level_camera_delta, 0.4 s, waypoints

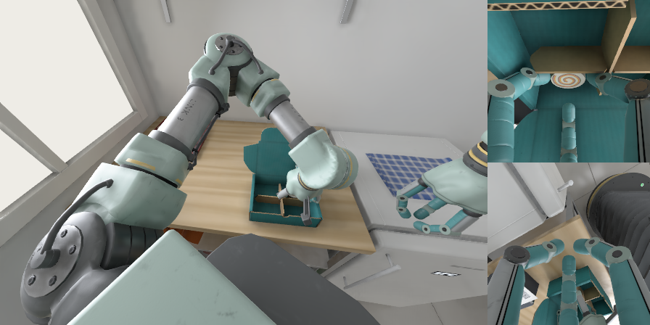R 367 326 167, 1 100 -1, -92 0 -40, 14, tips 0 -15 146, 13 8 146, -13 8 147. L 161 421 309, 6 89 44, -92 22 -33, 51, tips 0 34 147, 30 -17 147, -28 -17 146. Base. Head 36 44. Camera 1331, 0 70 72, 100 0 0

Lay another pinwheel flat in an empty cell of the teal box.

R500500500500500500501t500500500i500500500m500500500 L500483496500500500502t500502500i502499500m497499500 B500500500 E500500
